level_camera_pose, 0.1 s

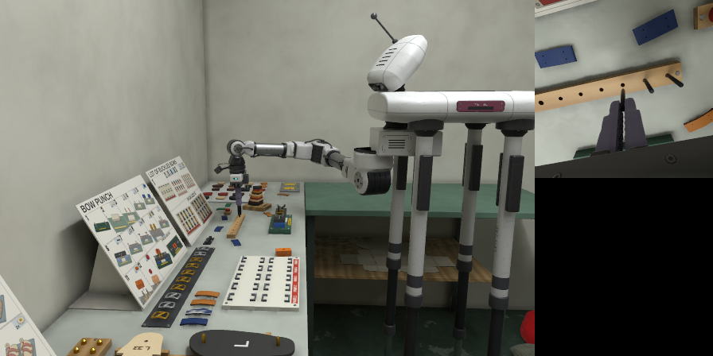R -120 425 1744, 3 100 -1, 8 1 100, 5. Base. Camera 516, 0 18 98, 100 1 0
R470606686503600499508501600005 B500500500

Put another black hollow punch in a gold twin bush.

R474594685503600499508501600000
